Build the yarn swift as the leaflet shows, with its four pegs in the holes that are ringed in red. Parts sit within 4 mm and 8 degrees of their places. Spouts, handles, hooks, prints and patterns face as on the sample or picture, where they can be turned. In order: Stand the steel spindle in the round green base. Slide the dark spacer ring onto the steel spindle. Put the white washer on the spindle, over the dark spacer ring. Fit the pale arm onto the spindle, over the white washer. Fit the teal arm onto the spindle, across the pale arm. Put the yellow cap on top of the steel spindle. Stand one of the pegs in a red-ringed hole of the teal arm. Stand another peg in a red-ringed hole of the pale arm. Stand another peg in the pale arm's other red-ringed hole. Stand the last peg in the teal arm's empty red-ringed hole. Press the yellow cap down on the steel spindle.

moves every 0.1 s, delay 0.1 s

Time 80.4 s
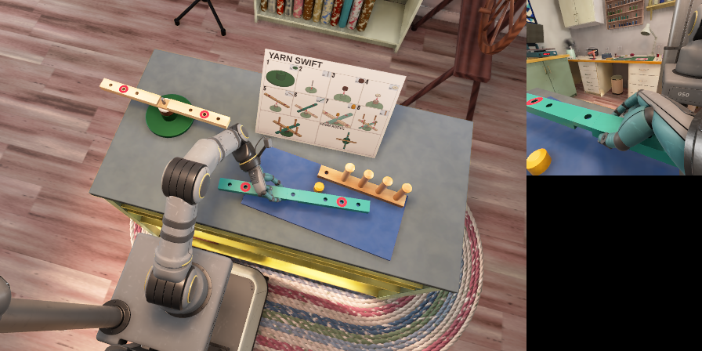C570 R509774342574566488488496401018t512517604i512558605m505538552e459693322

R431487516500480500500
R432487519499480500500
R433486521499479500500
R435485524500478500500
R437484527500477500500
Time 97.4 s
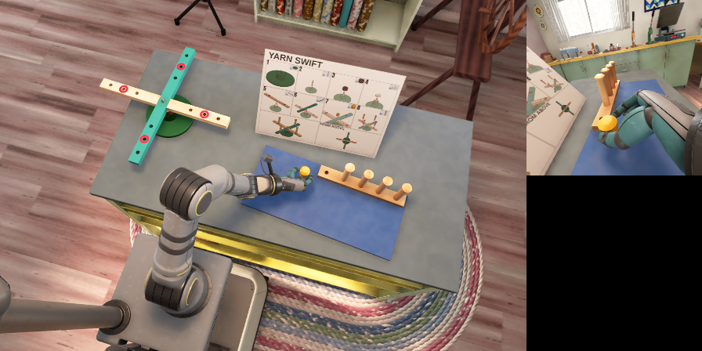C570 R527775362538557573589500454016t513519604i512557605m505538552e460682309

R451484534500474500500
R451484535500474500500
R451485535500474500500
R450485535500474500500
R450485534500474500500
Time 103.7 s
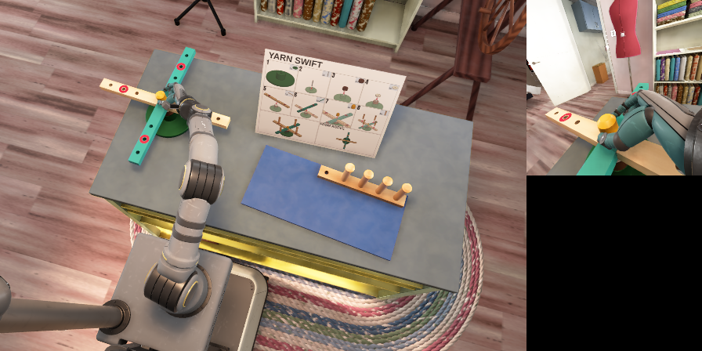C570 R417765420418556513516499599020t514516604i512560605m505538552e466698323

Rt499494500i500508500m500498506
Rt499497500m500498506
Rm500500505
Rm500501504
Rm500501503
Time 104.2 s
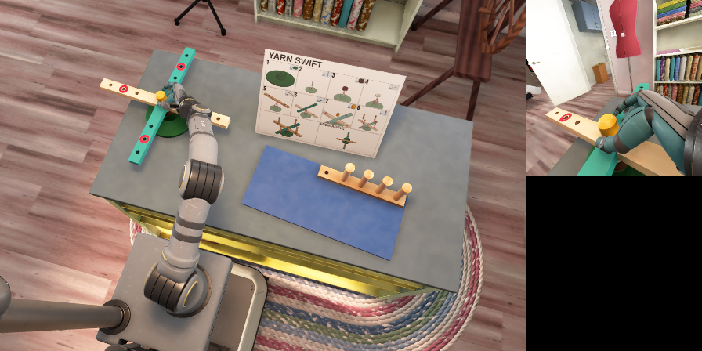C570 R417765420418556513516499599028t513511604i512567605m505536559e466698323

Rm500500502
hold
Rm500500501
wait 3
R501496499500500501500
R501492500500500503500
R499485501501500506500
R495480502502500510500
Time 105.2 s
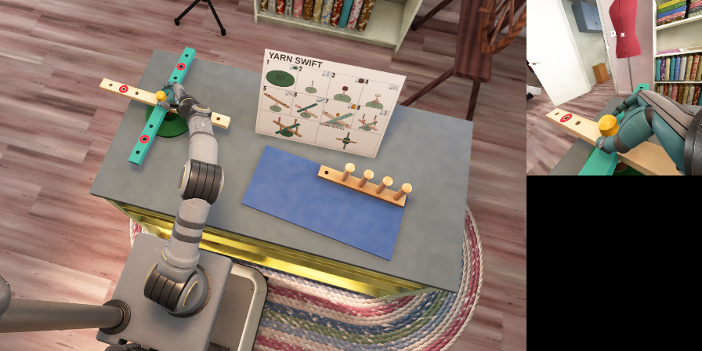C570 R417764420417554513516500599028t513511604i512567605m505537562e466698323

R487477505503500514500
R479477507503500518500
R472480508504500521500
R470485507504500523500
R470490505504500524500e508527512
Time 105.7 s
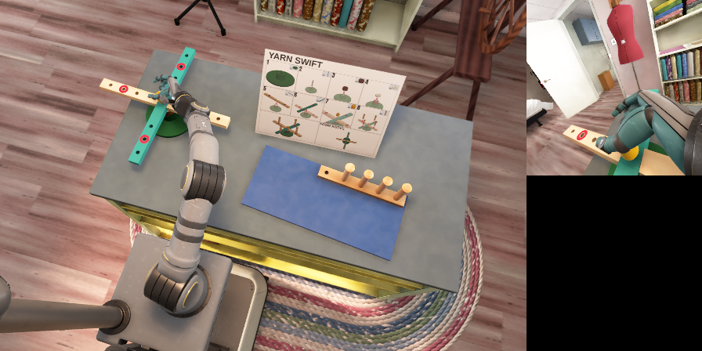C570 R409755422407535515516500599028t513511604i512567605m505537562e467701325

R473495503504500523500
R477499502504501521500
R481503501504501518500
R487508501503500513500
R493511501502500508500
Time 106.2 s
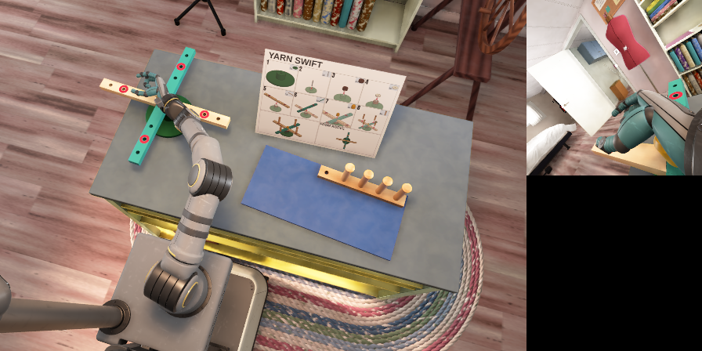C570 R399752423402508516516500599028t513511604i512567605m505537562e469711329

R497512500
R499511500500500502500
R500510500
R500509500
R500510500
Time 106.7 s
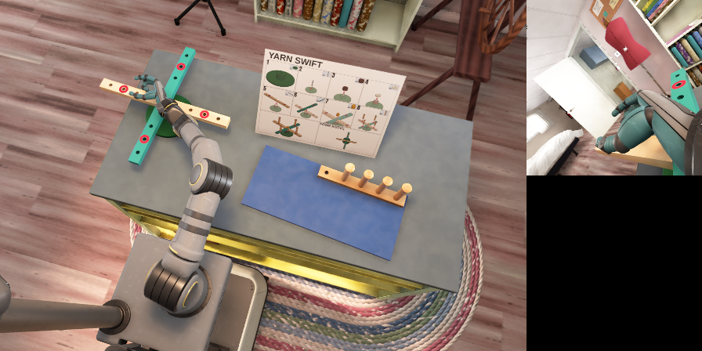C570 R397757423401500516516500599028t513511604i512567605m505537562e468717331

R500512500
R500513500
R501513500
R500512500
hold
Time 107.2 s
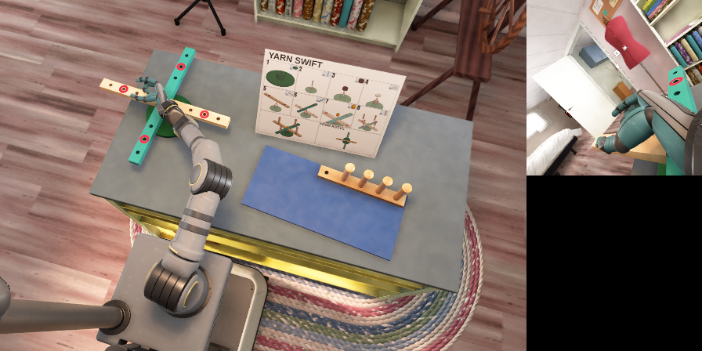C570 R397760423401502516516500599028t513511604i512567605m505537562e468718331

R500508500
hold
hold
hold
hold
R500503500
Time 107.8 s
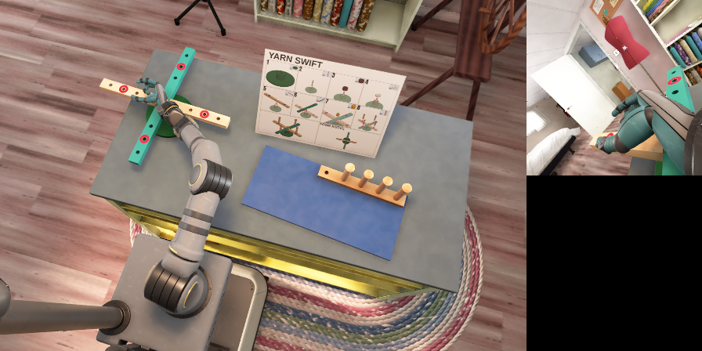C570 R397761423401503516516499599028t513511604i512567605m505537562e468718332

R500499500
R502492499500500504500
R505485498500501503500
R514480493500504502500
R525478488500508499500
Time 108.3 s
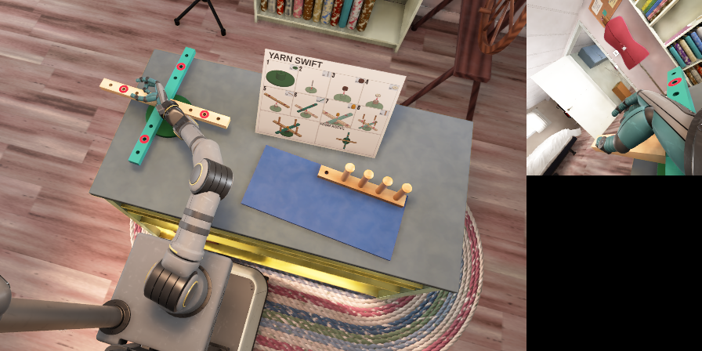C570 R398758423401502517517500599028t513511604i512567605m505537562e468717331

R539484481499513497500
R550490477499517495500t500503500i500497500
R559499473498520494500
R564504472497522494500t500507499i501493499m500500498
R567508472496523494500t500500501i500499500m499500500
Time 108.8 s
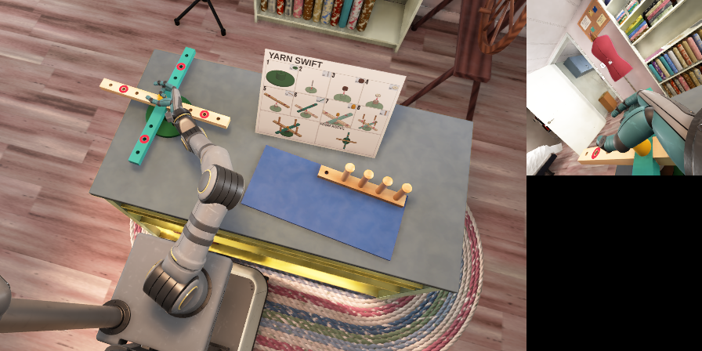C570 R416753416407507537537500593025t513513604i512565605m505537562e476704322

R568509473496523494500t500504500i500496500m500500499
R569511473496523494500t500500501i500501500m500500501
R568511473496523494500
R568511472496523495500t500499500i500501500
R567510472495524495500
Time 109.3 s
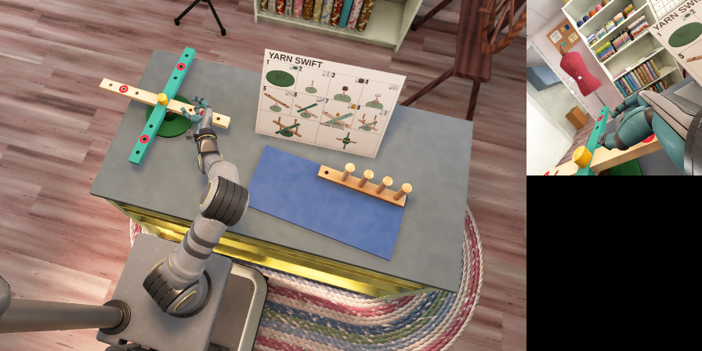C570 R444758406425517563564500577021t513516605i513563605m505537562e480693310

R567510472495524496500
R567510471495523496500
R566510470494523496500
R566509469494523497500
R564508468494523497500
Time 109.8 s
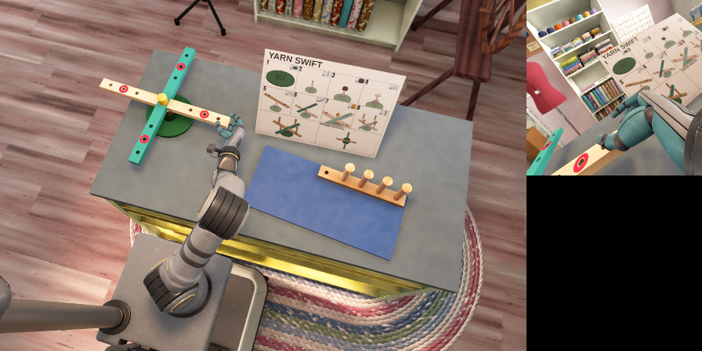C570 R472762396450526583586500552022t513515604i513563605m505537562e480687303

R564507467493523497500
R563506466493523498500
R562505465493523498500
R562504463493523499500
R561503462492523499500
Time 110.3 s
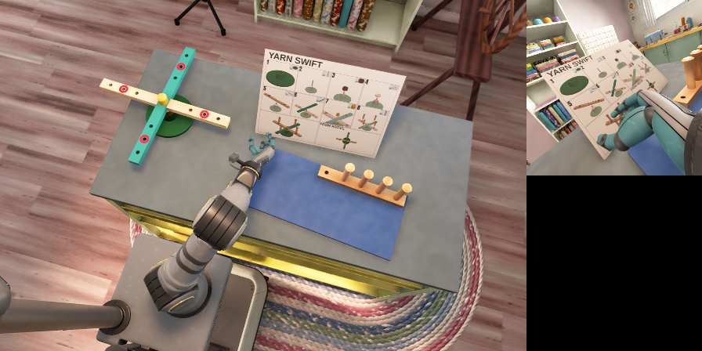C570 R502765381482536591598500519022t513515604i513563605m505537562e479682296

R561501461492523499500
R560500461492523500500
R560500461492523500500
R560499461492523501500
R560499461492523501500
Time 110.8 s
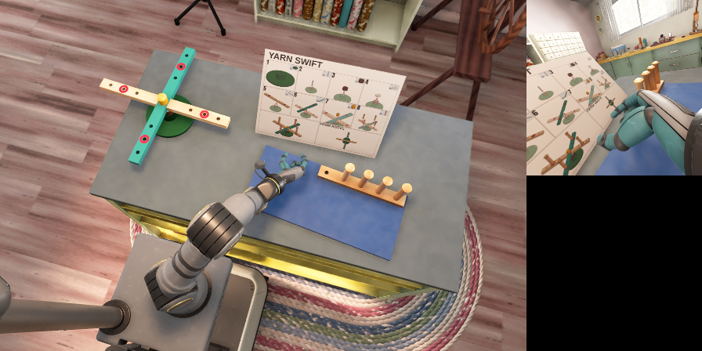C570 R525766368509546589600500490022t513515604i513563605m505537562e478680292

R560498462492523502500
R558500465493522502500
R555502470494521503500
R547505477495517502500
R537506485496514502500
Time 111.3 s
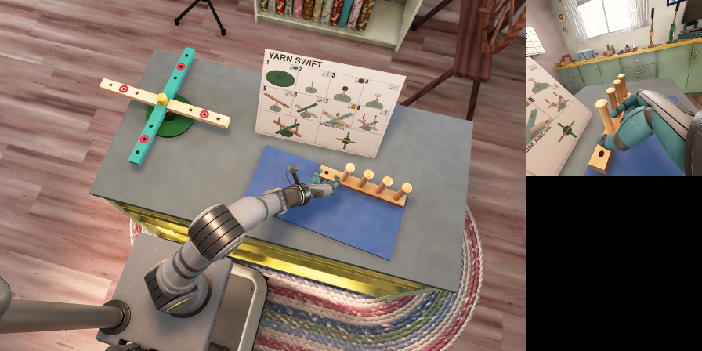C570 R550766353533555577592500461022t513515604i513563605m505537562e479680291

R525507492497509501500
R515506497
hold
R503502500500501500500
hold
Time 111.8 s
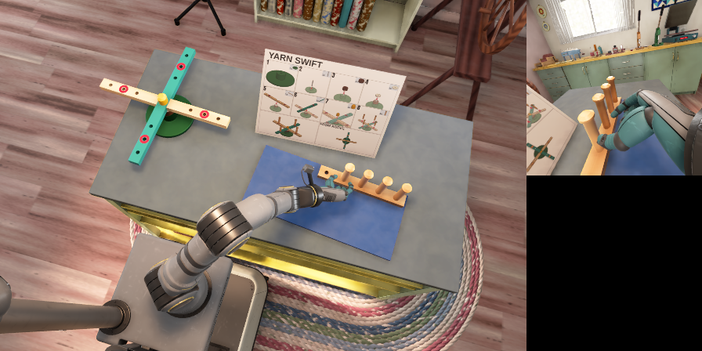C570 R559769350540557572587500451022t513515604i513563605m505537562e482683294

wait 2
R502503504
R504507508
R509514514
R512519519
R513520521
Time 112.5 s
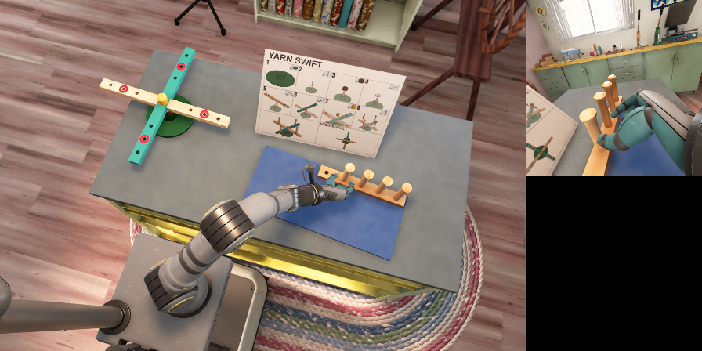C570 R561772353540557572587500451022t513515604i513563605m505537562e485687297

R511518519
R508513513
R505508509
hold
hold
